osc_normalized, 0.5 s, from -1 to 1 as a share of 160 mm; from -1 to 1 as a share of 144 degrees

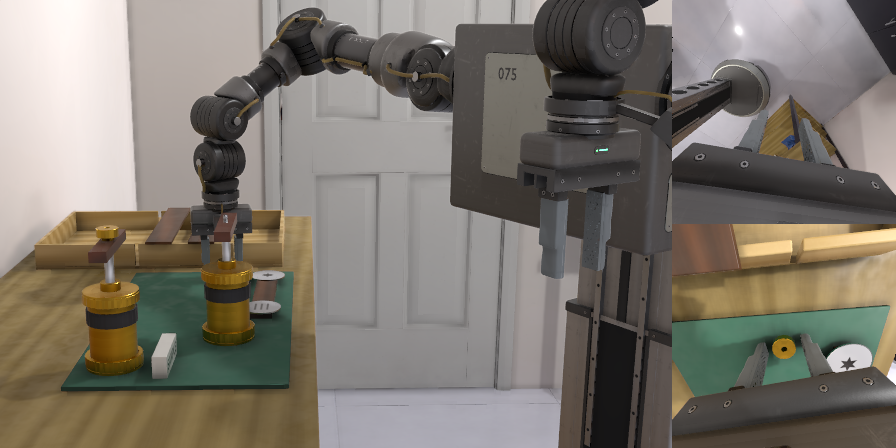R 282 -638 24, 0 0 -100, -92 40 0, 47. L 371 270 265, 0 0 -100, 100 -3 0, 43. Base. Camera 1001 803 483, -55 -81 -23, -83 56 0

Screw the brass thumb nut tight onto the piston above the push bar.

[0.002, 0.001, 0.067, 0.000, 0.000, 0.012, 0.57, 0.000, 0.000, 0.000, 0.000, 0.000, 0.000, 0.21, 0.000, 0.000, 0.000]
